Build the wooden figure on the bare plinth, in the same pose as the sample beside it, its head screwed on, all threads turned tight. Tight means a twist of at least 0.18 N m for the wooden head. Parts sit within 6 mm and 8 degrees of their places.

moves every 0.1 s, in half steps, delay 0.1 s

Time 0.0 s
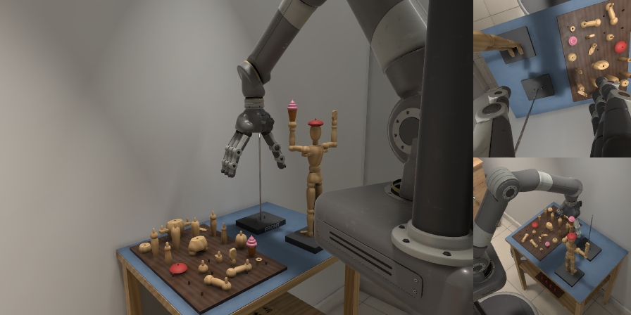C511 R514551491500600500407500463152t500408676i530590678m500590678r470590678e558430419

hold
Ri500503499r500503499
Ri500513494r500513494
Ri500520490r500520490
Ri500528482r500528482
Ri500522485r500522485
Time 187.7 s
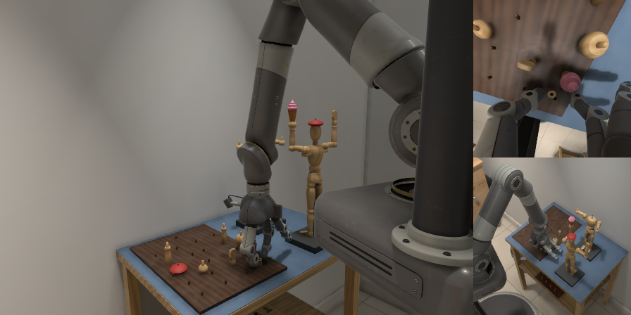C511 R513603447500600500554500584027t500474676i530622659m500524678r470622659e535441422

Rr500503497
Rt500504500i500502498m500496500r500502498
Rt500505500m500495500
Rm500495500
Rt500505500m500495500
Rt500505500m500495500r500503497
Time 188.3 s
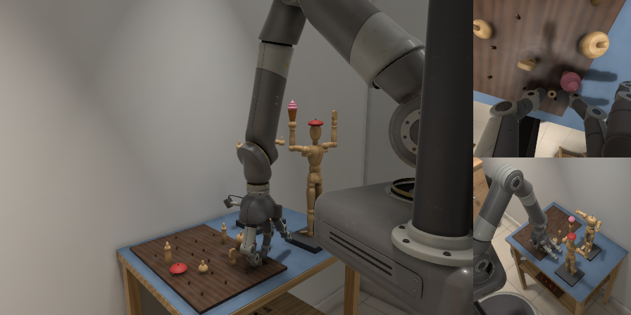C511 R513603447500600500554500584020t500477676i530622660m500520678r470622660e535441422

Rt500505500m500495500
Rt500505500m500495500
Rt500502499m500496498r500503497
Rt500505498i500499500m500492497r500500499
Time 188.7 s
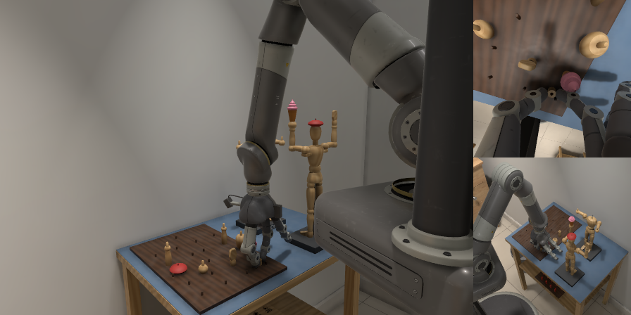C511 R513603447500600500554500584014t500480677i530621660m500517679r470621660e535441422

Rt500506497i500495504m500491496r500495504
Rt500507497i500492506m500491496r500493506
Ri500493505r500494505
Rt500505498m500492497r500496503
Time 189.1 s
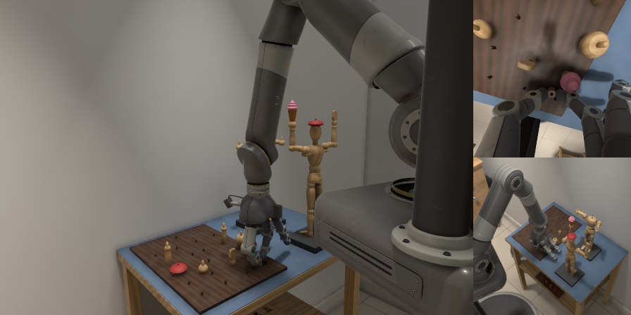C511 R513603447500600500554500584012t500480676i530612668m500516678r470613667e535441422

Rt500503499i500502499m500495498r500499501
Ri500506495m500495499r500502498
R500498500i500508494r500504497
R500484500i500508494r500505496
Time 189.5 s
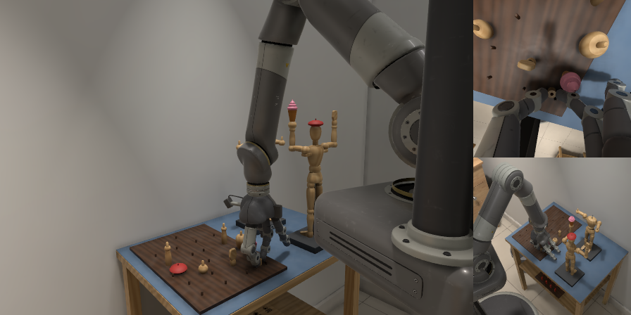C511 R513603447500600500554500584013t500480676i530608670m500517678r470610669e535441422

R501464503
R503440503500498500500
R505422508500494500500
R508408514500488500500
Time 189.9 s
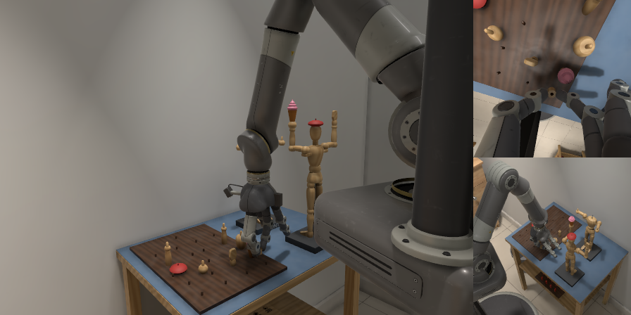C511 R513593448500600500553500585013t500480676i530612668m500517679r470611668e539436417

R511398517498482499500m500493497
R511396521498478499500t500504499i500503497m500492497r500504497
R512396526501476498500t500505499i500502498m500491497r500503498
R510398529501474498500i500501499m500491497r500501499
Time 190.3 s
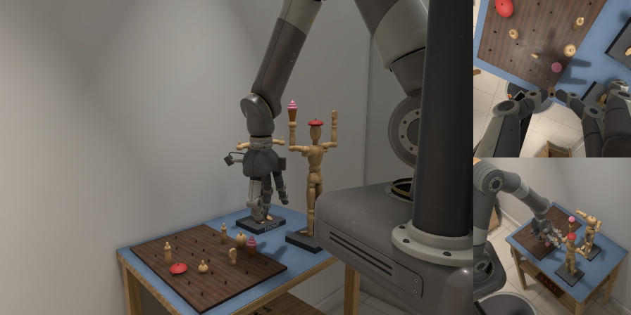C511 R516571452500600500541500591013t500480676i530611668m500516678r470612668e553425406

R511400534499470497500t500506498i500501500m500490496r500499501
R511402540499468497500i500501499r500497502
R510404542498468499500i500500499r500495503
R511404547498466499500i500498501
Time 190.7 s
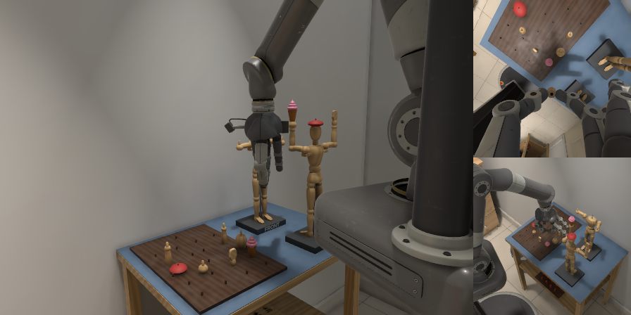C511 R518549460500600501519499598012t500480676i530609669m500516678r470611668e562420396

R510406553499466497500i500494504r500496503
R508410558501466498500i500492505r500495503
R507414562501466498500i500494503
R507416567501466498500i500498501r500499500
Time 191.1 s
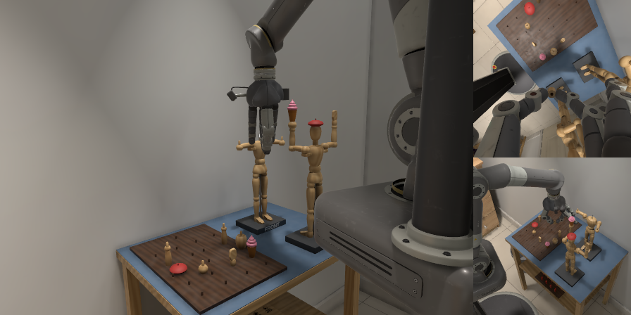C511 R520529471501600501493499600012t500480676i530603673m500516678r470605672e566418393

R505420572501466498500i500498501r500499500
R503426578500466500500i500497501r500498501
R504432582500468500500i500497501r500496502
R502442588501470498500
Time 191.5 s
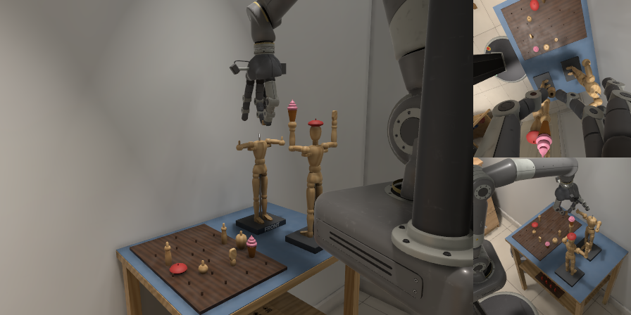C511 R521511487500600502468499595012t500480676i530599675m500516678r470602673e566420399

R499456589501472498500i500497501r500497501
R492482585500476500500i500496502r500497501
R489510575500482500500
R489542564503484499500r500496502
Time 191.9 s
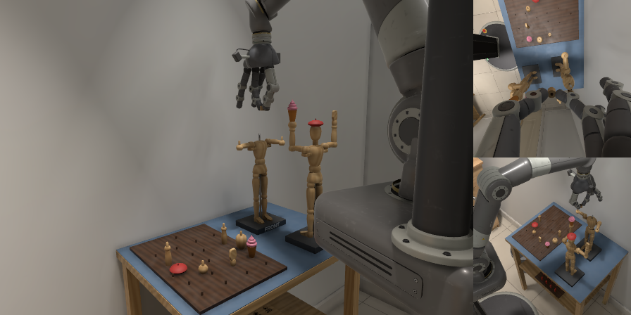C511 R521504505500600501450499587012t500480676i530596676m500516678r470598675e562426412

R489560553502484501500
R490562543502486501500
R495556537502490501500
R500542528
